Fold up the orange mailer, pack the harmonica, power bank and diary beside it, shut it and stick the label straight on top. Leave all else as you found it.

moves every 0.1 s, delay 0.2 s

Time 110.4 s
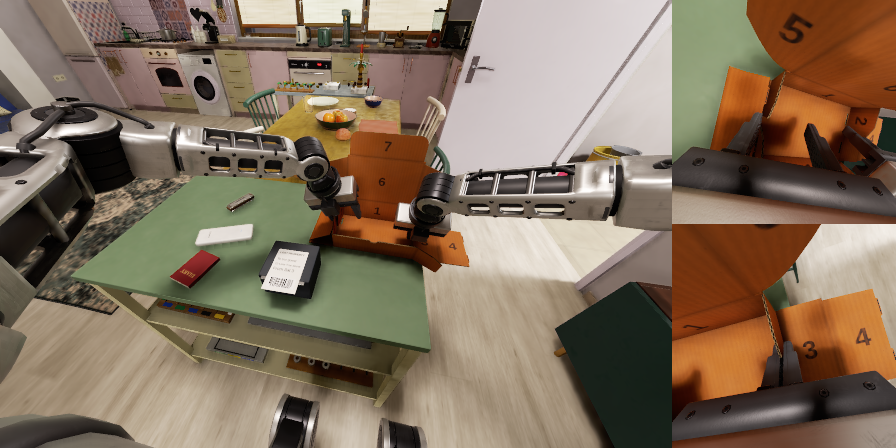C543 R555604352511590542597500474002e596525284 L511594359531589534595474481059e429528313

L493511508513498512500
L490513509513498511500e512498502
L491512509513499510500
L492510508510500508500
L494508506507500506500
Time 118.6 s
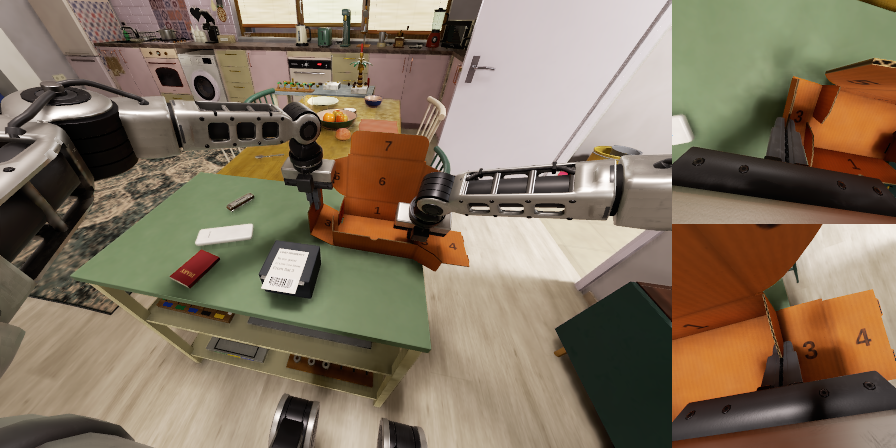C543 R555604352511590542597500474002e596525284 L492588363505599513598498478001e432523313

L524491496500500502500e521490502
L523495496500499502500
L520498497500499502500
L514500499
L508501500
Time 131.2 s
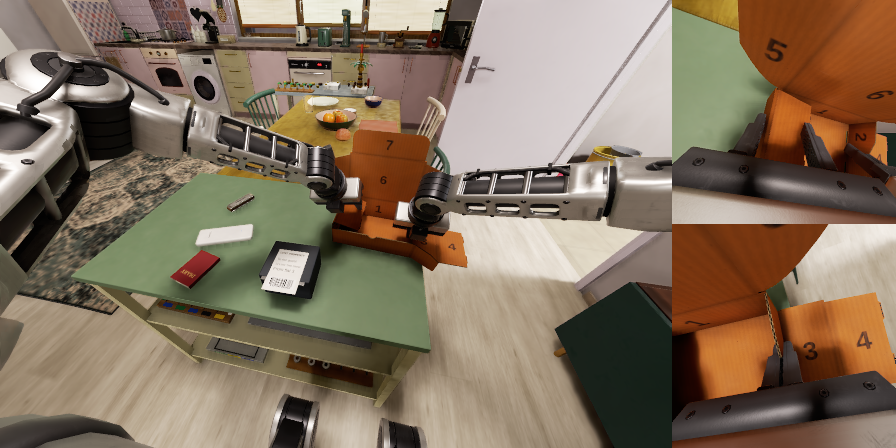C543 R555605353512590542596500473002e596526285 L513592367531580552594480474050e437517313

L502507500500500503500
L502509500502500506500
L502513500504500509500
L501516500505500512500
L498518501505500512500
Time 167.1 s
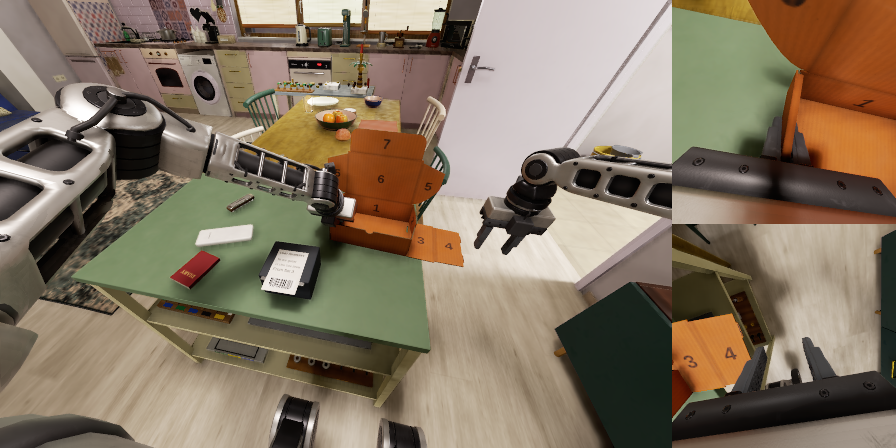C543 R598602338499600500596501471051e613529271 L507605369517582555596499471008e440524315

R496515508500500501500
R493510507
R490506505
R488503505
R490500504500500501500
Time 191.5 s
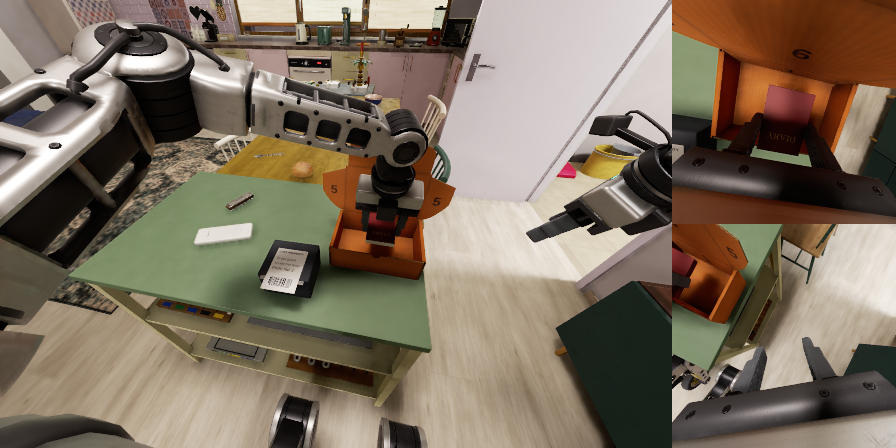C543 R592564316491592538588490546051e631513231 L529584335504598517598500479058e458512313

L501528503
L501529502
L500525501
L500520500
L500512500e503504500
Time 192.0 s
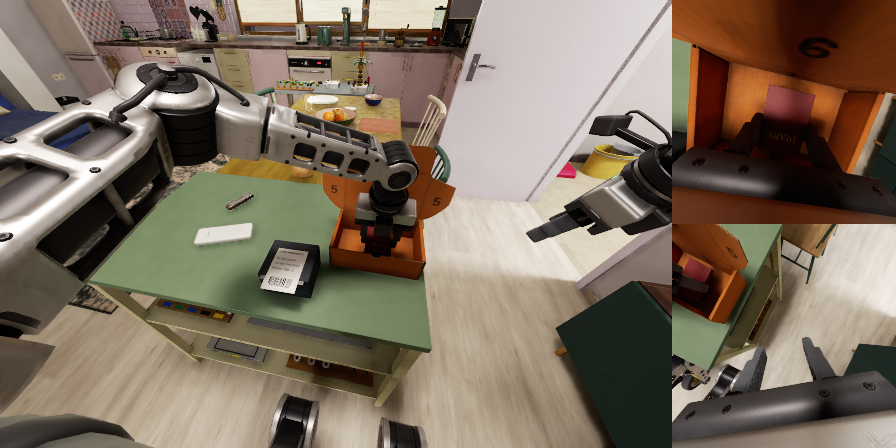C543 R592564316491592538588490546051e631513231 L529599337503598517598500479058e461521314

L500507500
L500502500
hold
hold
L500500500500500500514
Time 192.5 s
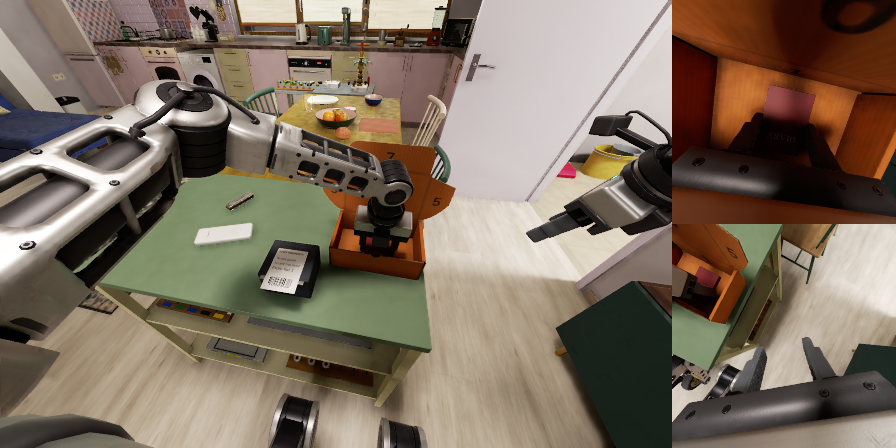C543 R592565316491592538588490546051e631513231 L529604337504598517598500479058e462523314

hold
hold
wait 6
L500499500
L500497500
L500490500
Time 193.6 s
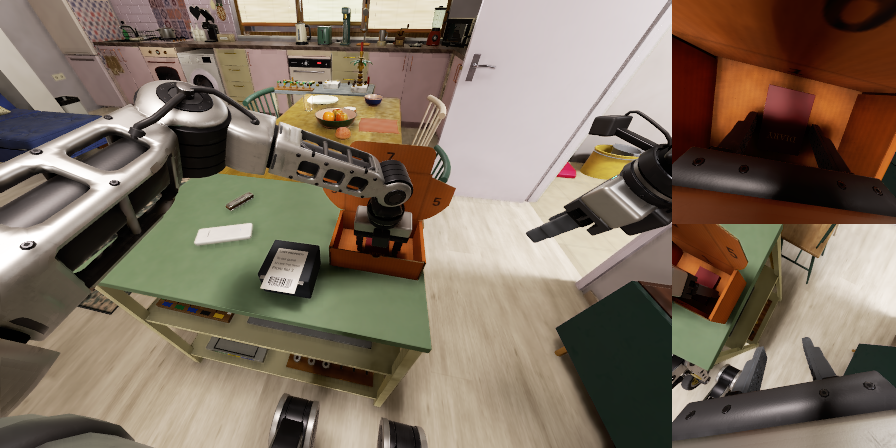C543 R592565316491592538588490546051e631513231 L529604337504598517598500479072e462523314

L500481499
L500471498
L499466496
L499469496e495480497
L499477497
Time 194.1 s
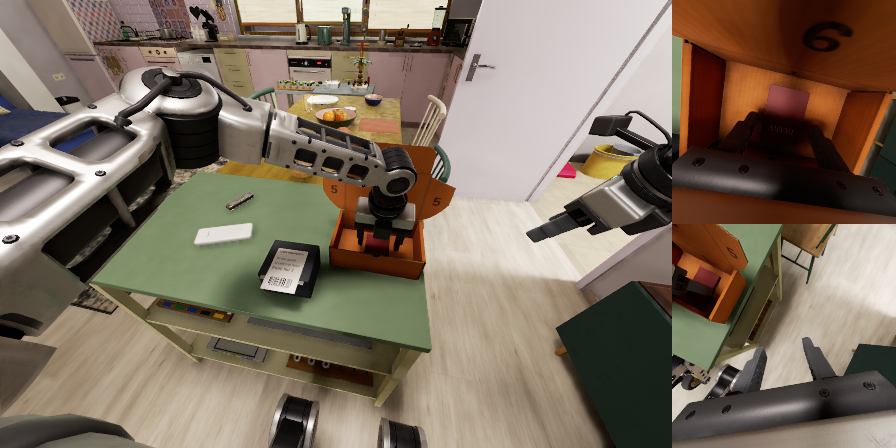C543 R592565316491592538588490546051e631513231 L529596337504598517598500479072e460519314

L500487499
hold
L500500500
hold
L498500500499500500517
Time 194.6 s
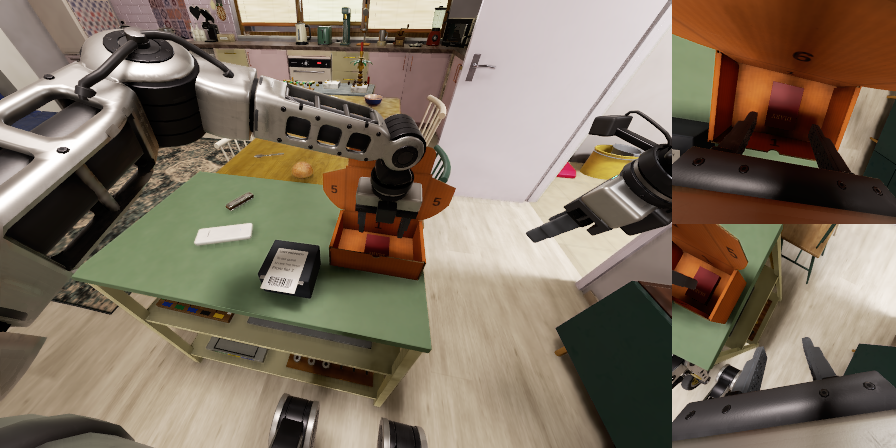C543 R592565316491592538588490546051e631513231 L529586336504598517598500479072e458513313

L491498500499502501500
L481494501499505502500
L468487501498510503500
L459481500497513503500
L455478500497515504500e458487494
L454478502497515504500e461489492
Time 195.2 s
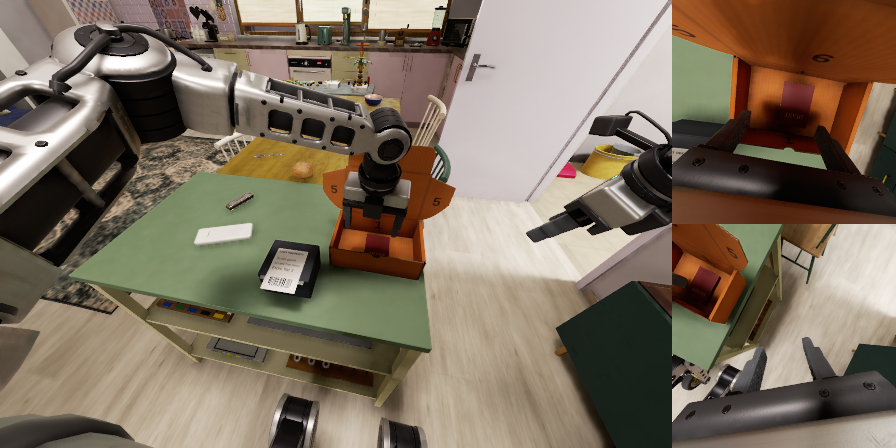C543 R592565316491592538588490546051e631513231 L521583336502599515596502471089e451511313

L452483504497515504500e460493490
L451489506497515503500e459499489
L450496507497516503500e462503489
L450502509497516503500e463507488
L450507509497516503500e465509487
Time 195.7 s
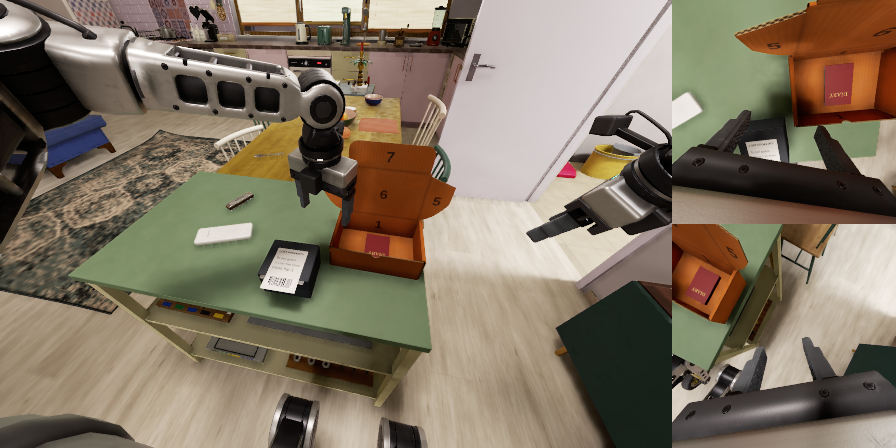C543 R592564316491592538588490546051e631513231 L496573337500600509584505446089e429507308

L451510509497516502500e468510486
L451512509497516502500
L451513509498516501500
L452514509498517501500
L452514508498517501500
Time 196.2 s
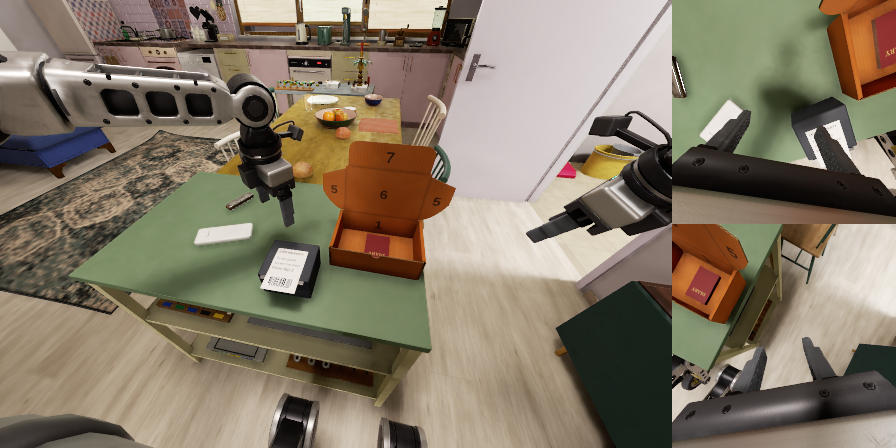C543 R592565316491592538588490546051e631513231 L469577342498600504564504423089e410512301

L452514508498517501500e478510483
L451513507498517500500e480509483
L452511506499517500500e482508483
L453510506499516500500e483508482
L462507505499513499500e489505488
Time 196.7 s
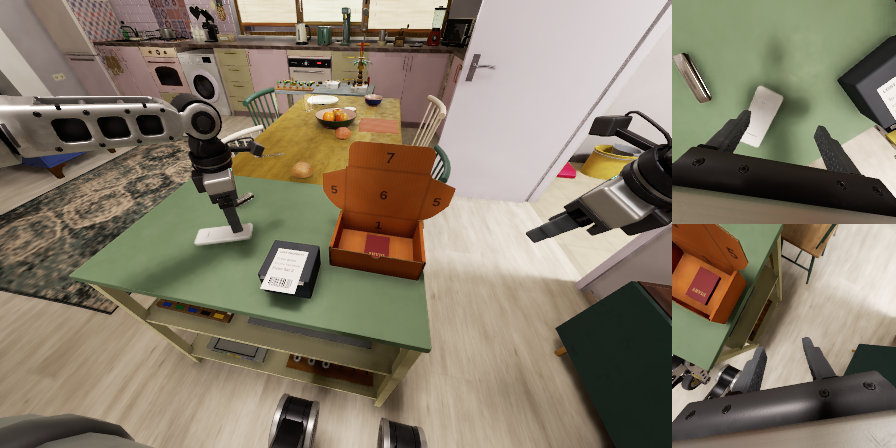C543 R592565316491592538588490546051e631514231 L441585347499600501535501406089e395520290

L473504503499510499500
L486502502
hold
hold
hold
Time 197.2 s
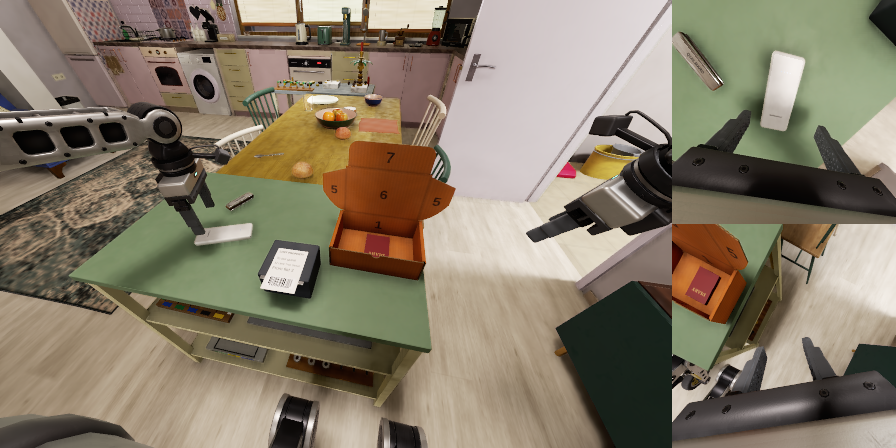C543 R592565316491592538588490546051e631513231 L426588348500600499517499402089e392521286

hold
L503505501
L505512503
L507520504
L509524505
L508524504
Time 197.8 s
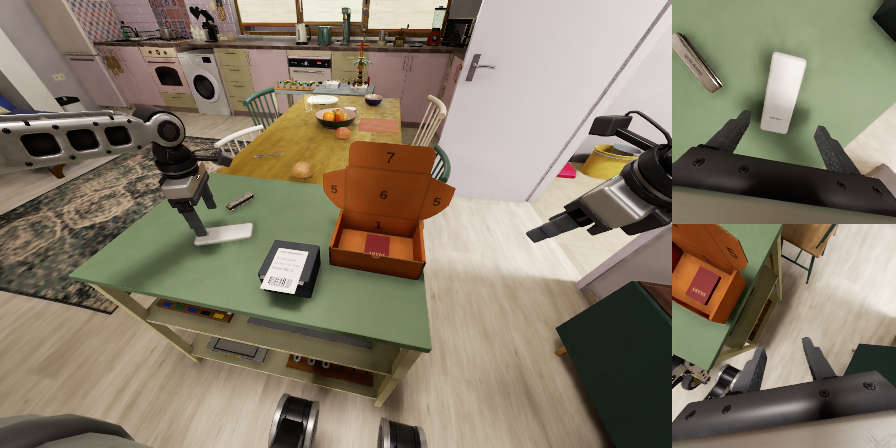C543 R592565316491592538588490546051e631513231 L427590349500600499518499402089e392522287

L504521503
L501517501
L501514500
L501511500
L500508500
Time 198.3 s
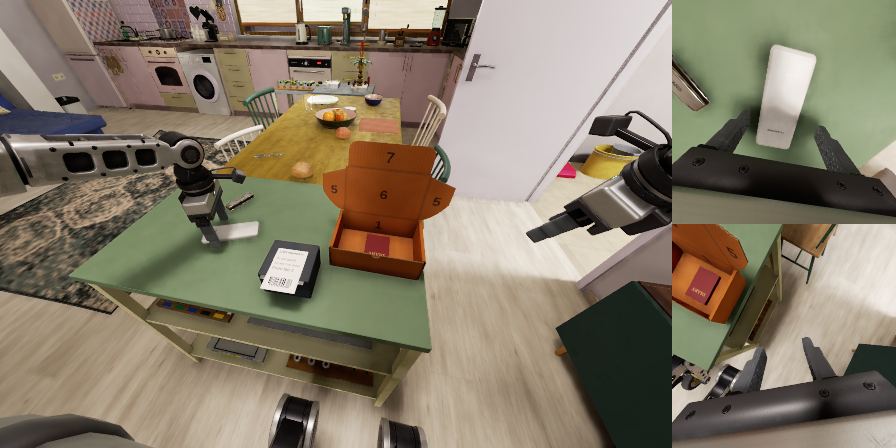C543 R592565316491592538588490546051e631513231 L430602351500600499518499402089e396525291

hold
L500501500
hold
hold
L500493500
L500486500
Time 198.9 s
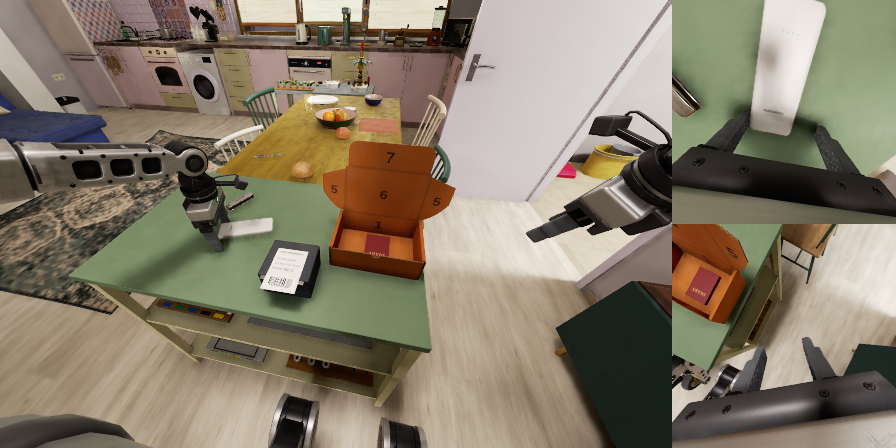C543 R592565316491592538588490546051e631513231 L430605351500600500518500402089e396527292

L503479501
L508478504e503490502
L519484509e511491510
L528494512500501501500e519495518
L526504511e519499517
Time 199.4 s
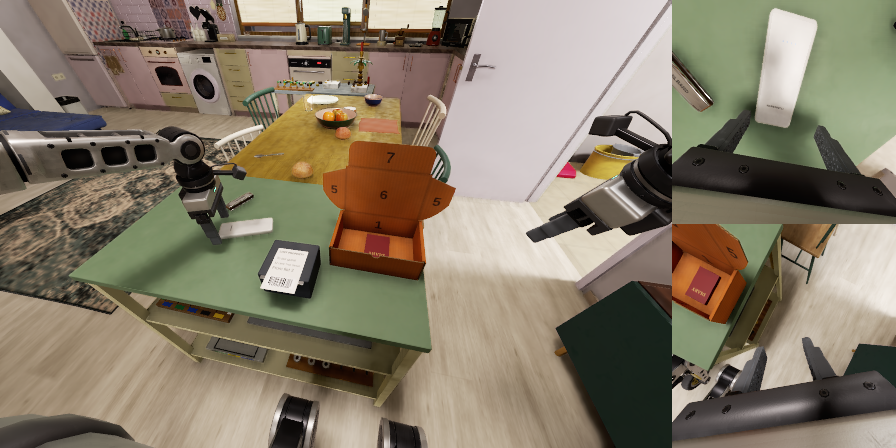C543 R592565316491592538588490546051e631513231 L433596352500600500518500402089e398523293

L518511507500501500500
L508516504
L504518502
L500517500
L500512500
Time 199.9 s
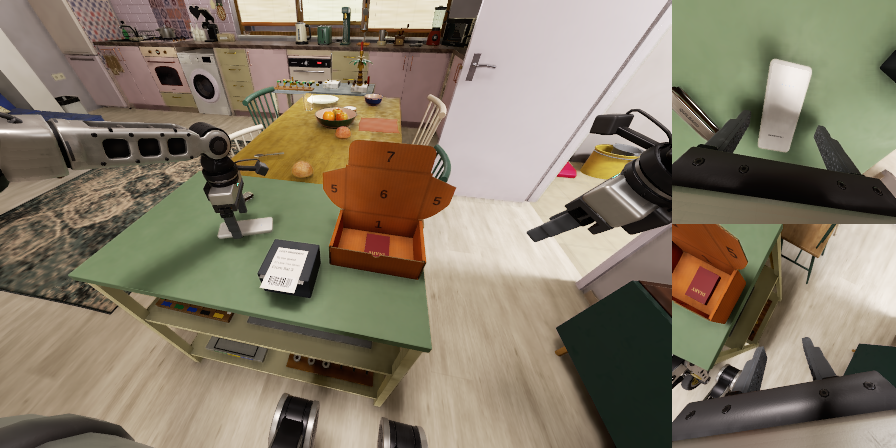C543 R592564316491592538588490546051e631513231 L442599356500600500516500401089e404524299

L500506500
hold
L500500500
hold
L500500500500500500494
hold
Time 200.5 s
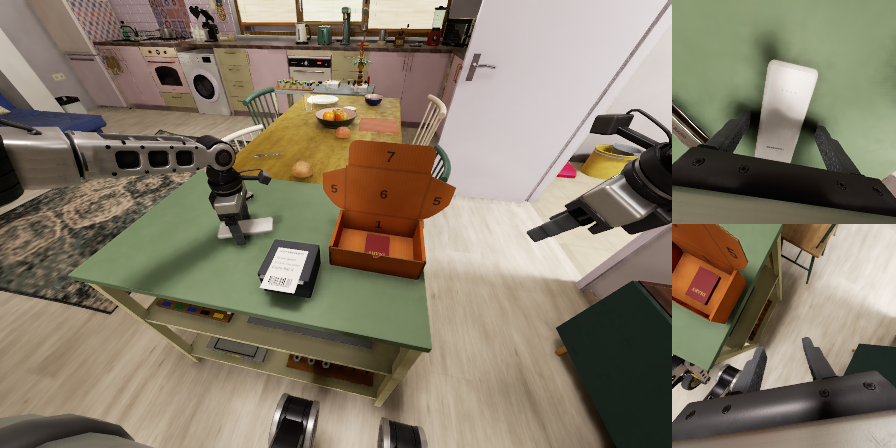C543 R592564316491592538588490546051e631513231 L442605356500600500516500401089e405526300

L500500500500500500494
hold
L500500500500500500494
hold
L500500500500500500494
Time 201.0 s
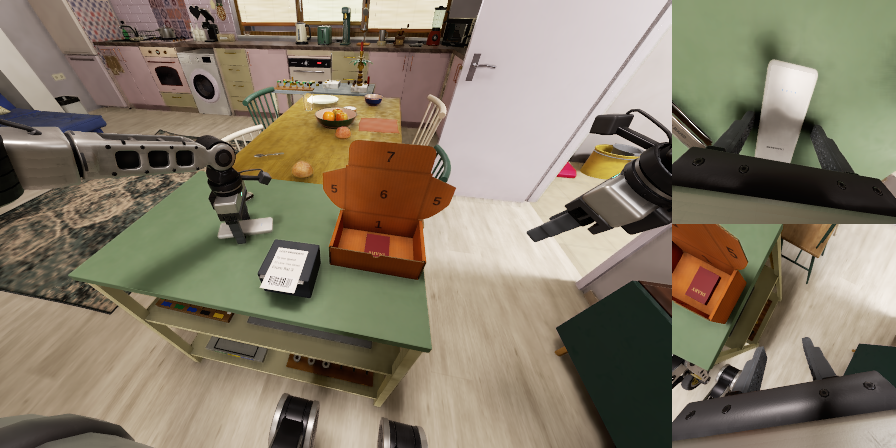C543 R592564316491592538588490546051e631513231 L442605356500600500516500401072e405526300

hold
L500500500500500500494
hold
L500500500500500500494
hold
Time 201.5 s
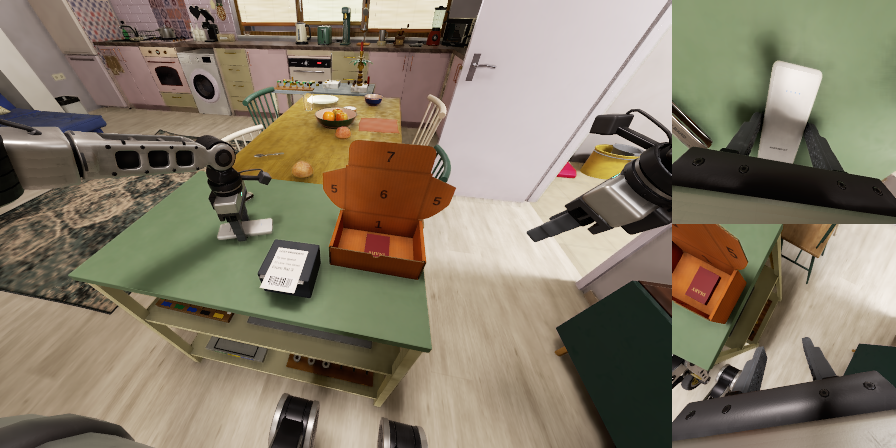C543 R592564316491592538588490546051e631513231 L442605356500600500516500401060e405526300

L500500500500500500494
hold
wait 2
L504490497
L509479494
L518468489500502500500
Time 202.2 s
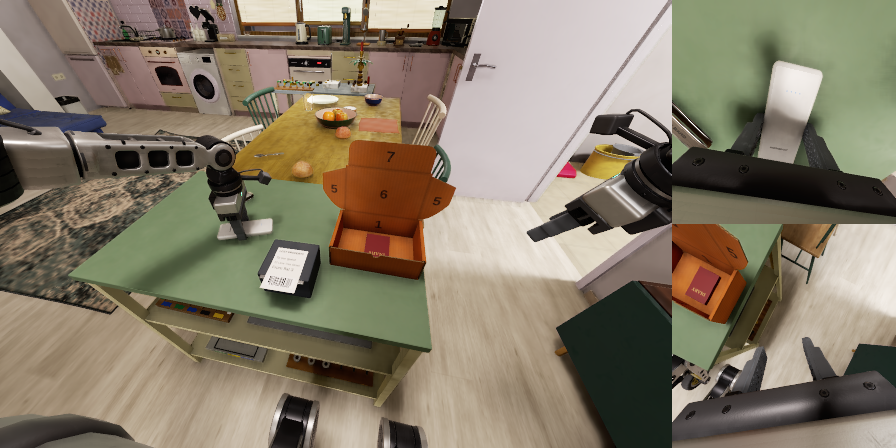C543 R592564316491592538588490546051e631513231 L442605356500600500516500401054e405526300

L526464483499504501500
L534466479498505501500e507482503
L539471477498506501500e512481506
L542477476498506501500
L544480476498506501500
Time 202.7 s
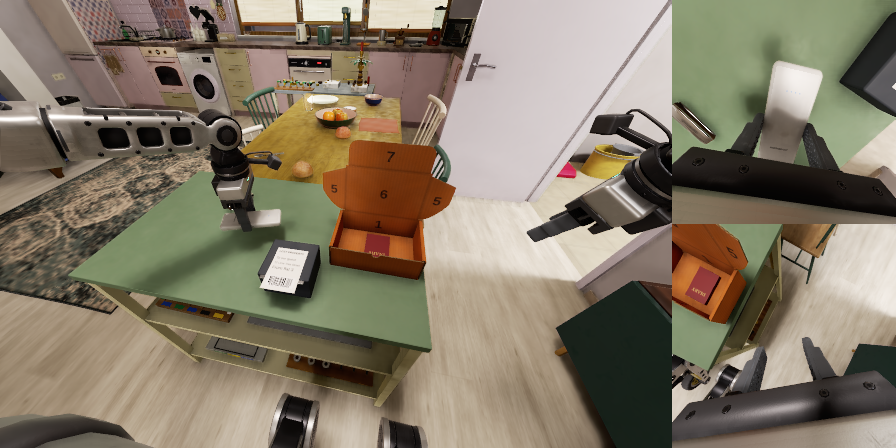C543 R592564316491592538588490546051e631513231 L453590349499600499512499401054e405519299

L546483477498507500500
L548486478499507500500
L549490481499506500500e532490514
L551493483500506499500e536491514
L552495486500507499500e539494513
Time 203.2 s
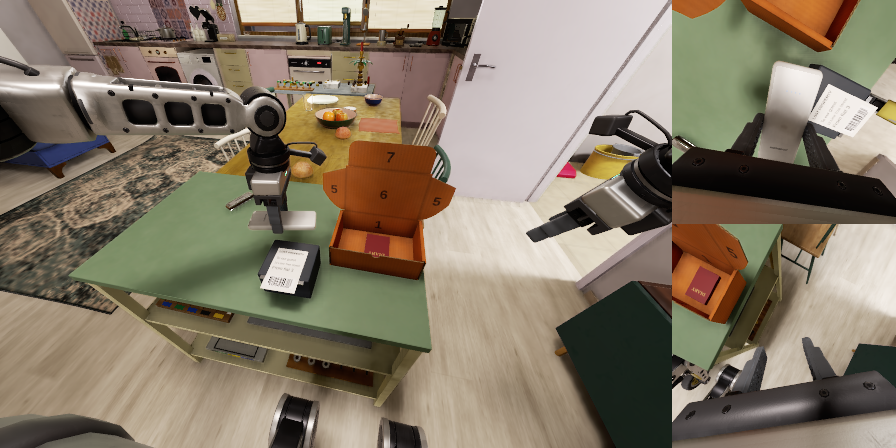C543 R592564316491592538588490546051e631513231 L480579335496600496499496400054e420512307

L553498488500507499500e543496512
L554501493501506499500
L554504497502506498500
L553509502502506498500
L549512506502506498500
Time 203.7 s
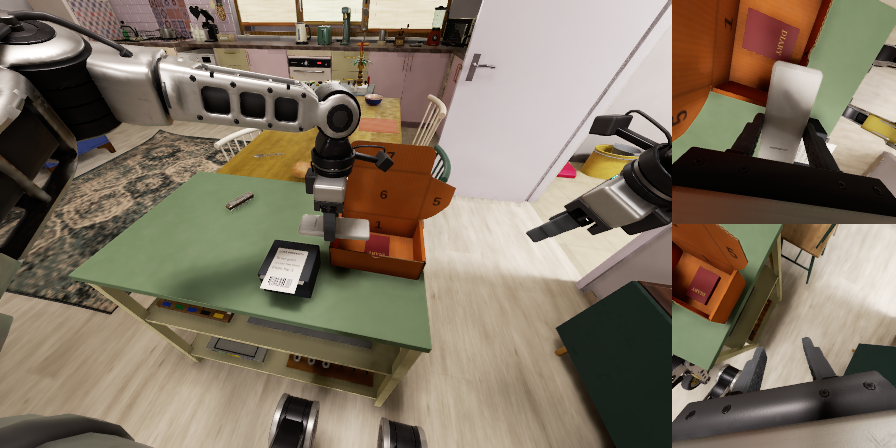C543 R592564316491592538588490546051e631513231 L508578329497600498487497401054e443511313

L538513508501504498500e537510501
L525511509501502499500
L511507507501501499500
L503503503
hold
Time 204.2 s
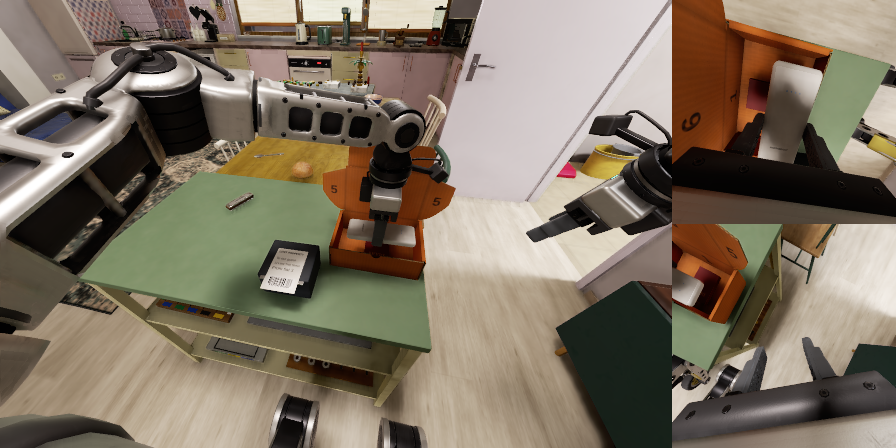C543 R592564316491592538588490546051e631513231 L527584332499600499480499402054e459516313

hold
L500505503
L501513505
L501523506
L501529505
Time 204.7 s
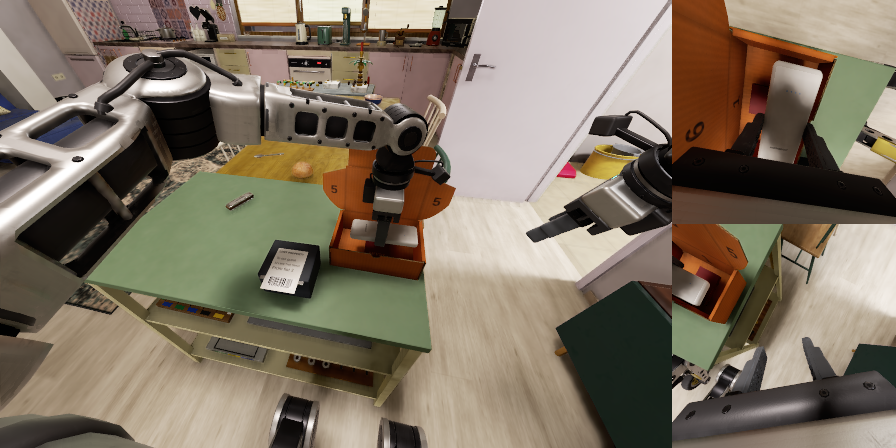C543 R592565316491592538588490546051e631513231 L528586334500600500479500402054e461518314

L501530503
L500525501
L500517500
L500510500e504502500
hold
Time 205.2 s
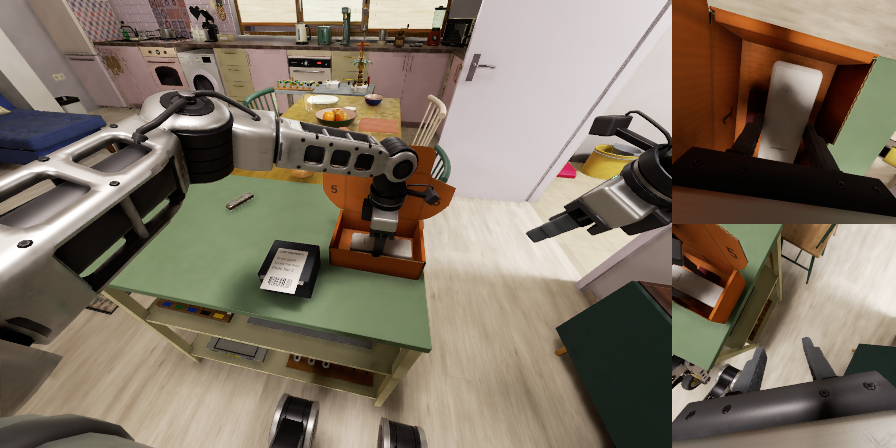C543 R592565316491592538588490546051e631513231 L529600335500600500479500402054e463526314

hold
hold
L499500500500500500510
hold
L500500500
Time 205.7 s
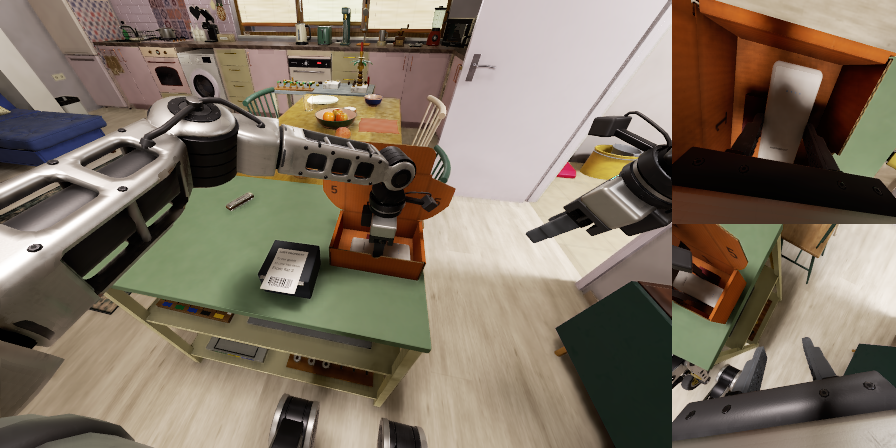C543 R592565316491592538588490546051e631513231 L529602335500600500479500402054e463526314

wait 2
L500500500
L500498500
L500492500
L500485500
L499476498
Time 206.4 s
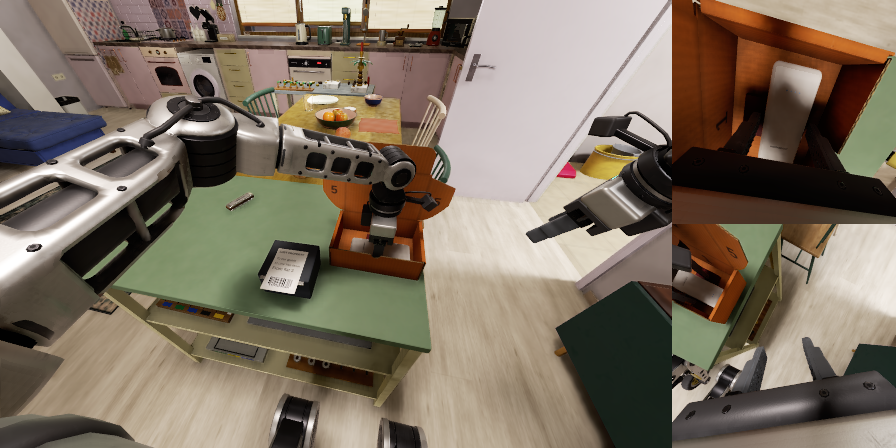C543 R592565316491592538588490546051e631513231 L529600335500600500479500402064e463526314

L499470496
L499472496
L500479497
L500489498
L500496499
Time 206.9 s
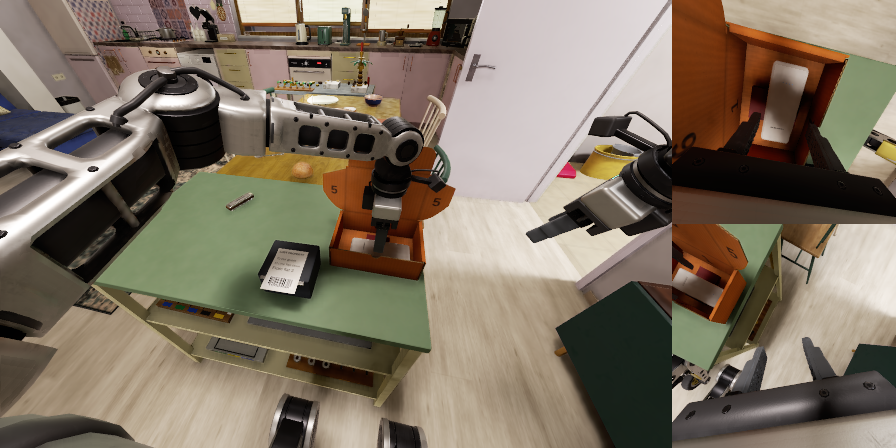C543 R592565316491592538588490546051e631513231 L528588334500600500479500402064e461520314

hold
hold
L490500500500499500491
L478499498501497500500e479492501
L465497494501495500500e464489500
L456495490502493499500e454489498
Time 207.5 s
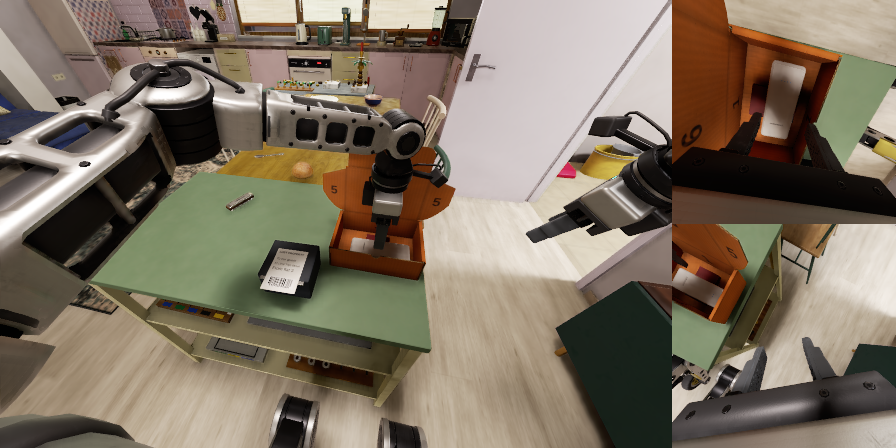C543 R592565316491592538588490546051e631513231 L527587334500600500480500402054e459518314

L452494488502491499500e449488494
L451492488502490499500e449488490
L451491494502489499500e450492487
L451490502502488498500e452495484
L453492513502487498500e457498483
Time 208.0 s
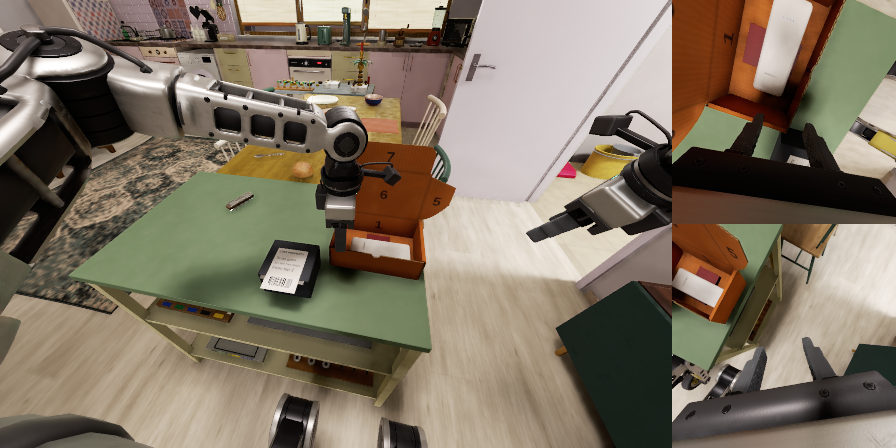C543 R592564316491592538588490546051e631513231 L502583328502600504495504400055e430511310

L456493523503486498500
L458496530503486498500
L460498533503486497500
L461501535502485497500
L461502536502485496500e483506489
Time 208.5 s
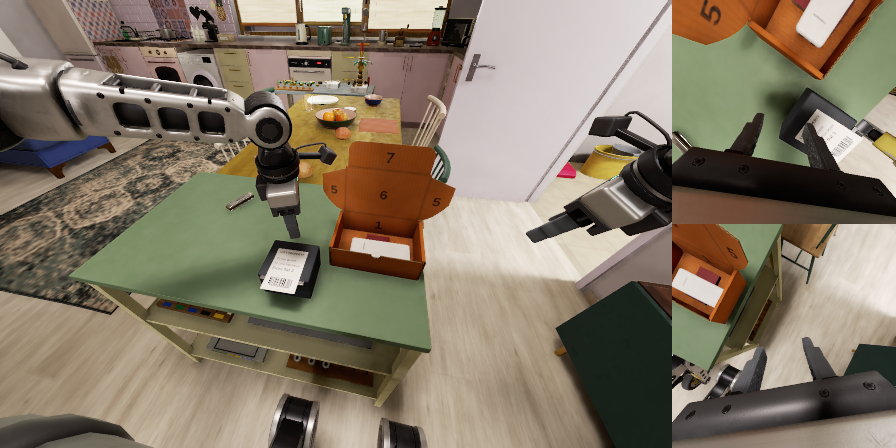C543 R592565316491592538588490546051e631513231 L478580339505599510520509402055e410513301

L461504535503485496500e485506490
L461505534503484495500e486508491
L461506533502484495500e488509492
L460507531502484495500e490509493
L459508529502485494500e491509494
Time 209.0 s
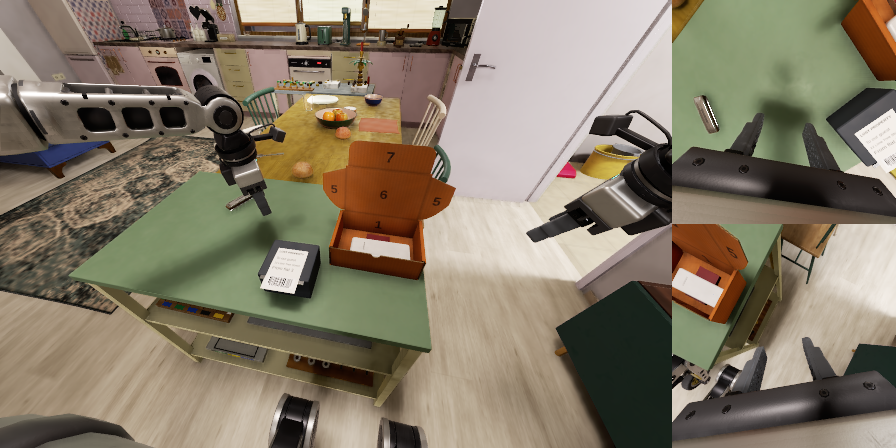C543 R592564316491592538588490546051e631513231 L459581355509598516545510411055e403516297

L457509527502485493500e492509495
L456508526501484493500
L457508523501484493500
L465505518501488493500
L475503512501492495500
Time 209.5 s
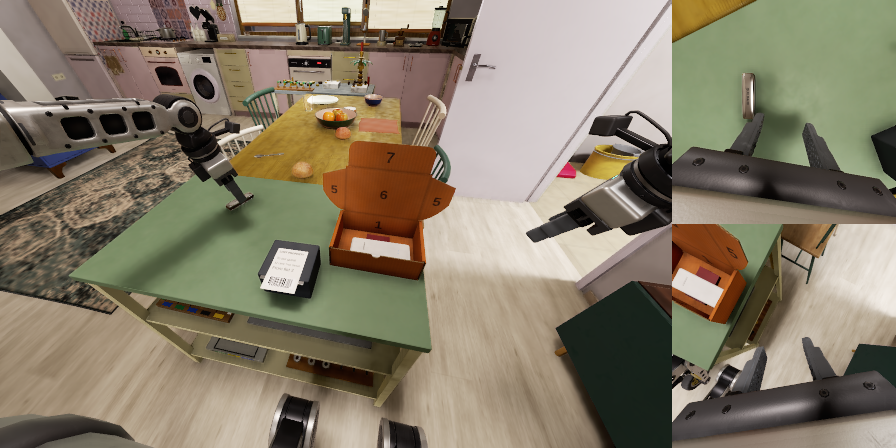C543 R592565316491592538588490546051e631513231 L437585371515597521570505428055e399521294

L487501506500495498500
hold
L501500500500500500500
hold
L501501500
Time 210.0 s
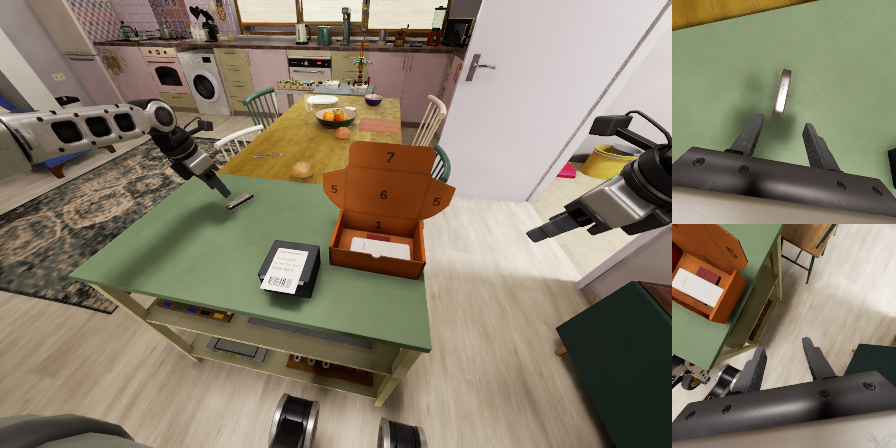C543 R592564316491592538588490546051e631513231 L425587376519595524579500439055e398524294

L502506504
L504511509
L507518515500499500500
L509523519500498500500
L507523516
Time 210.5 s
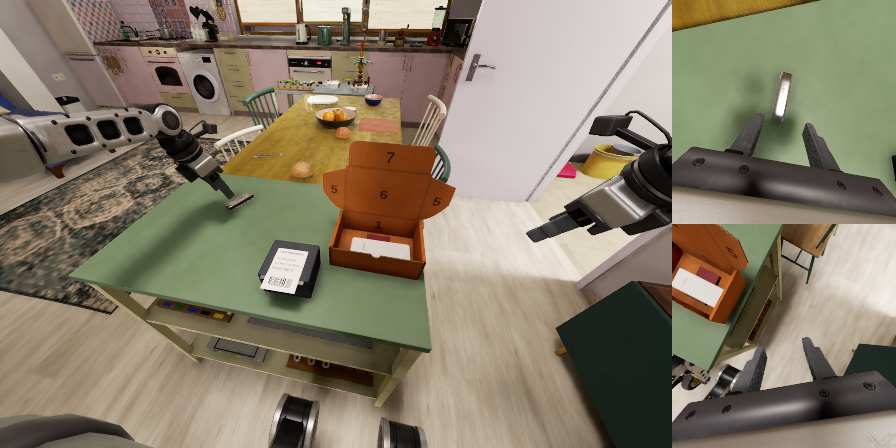C543 R592564316491592538588490546051e631513231 L427590379519595524579500439055e400525296

L504520509
L502517505
L502516503e506505503
L501513501e504502502
L500509501
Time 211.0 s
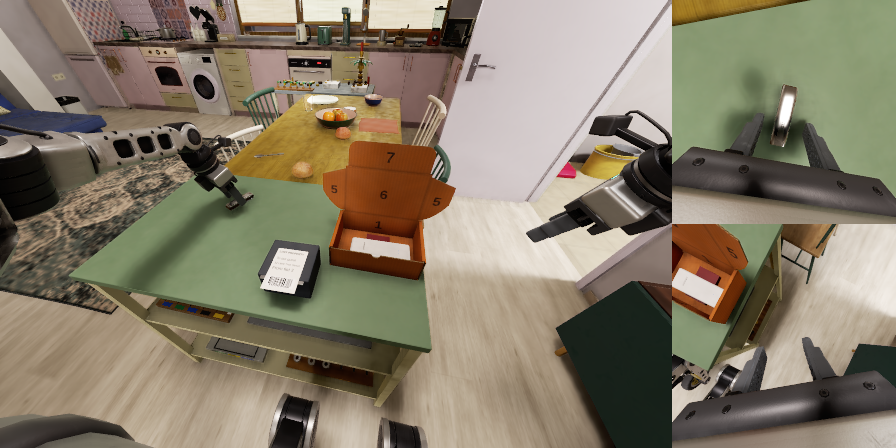C543 R592565316491592538588490546051e631513231 L430602385519595524580500440055e409532303

hold
L500501500
hold
hold
L500500500500500500494
hold
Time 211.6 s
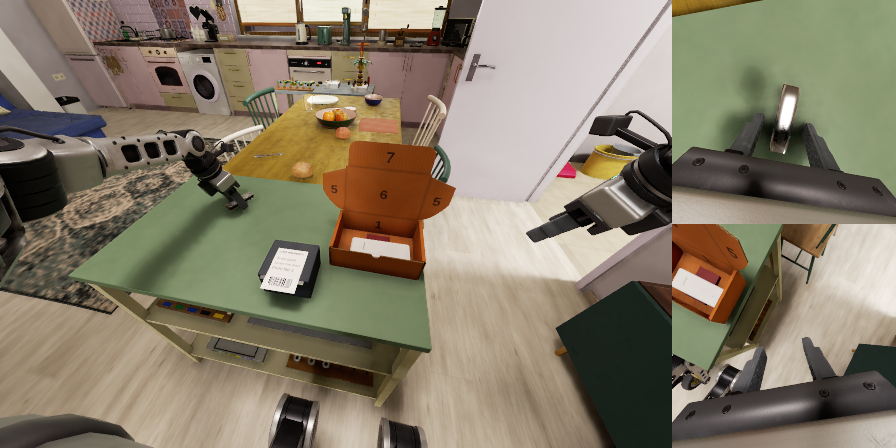C543 R592564316491592538588490546051e631513231 L430604385519595524580500440055e410532303

L500500500500500500494
hold
L500500500500500500494
hold
L500500500500500500494
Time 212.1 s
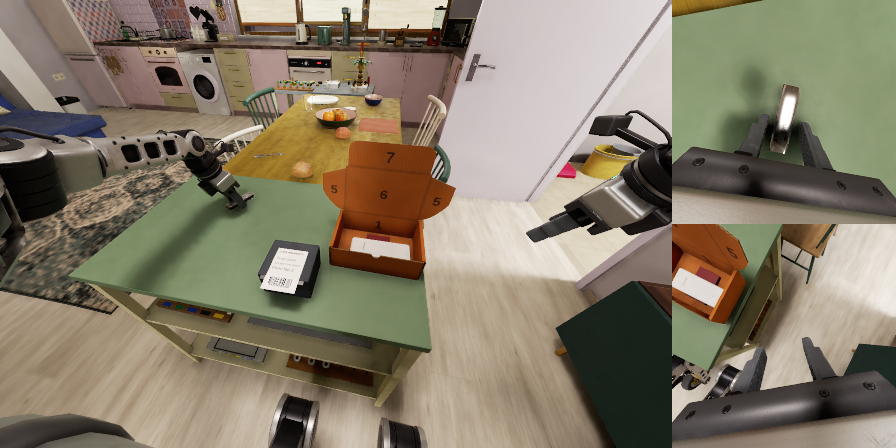C543 R592564316491592538588490546051e631513231 L430604385519595524580500440036e410532303

hold
L500500500500500500494
hold
L500500500500500500494
hold
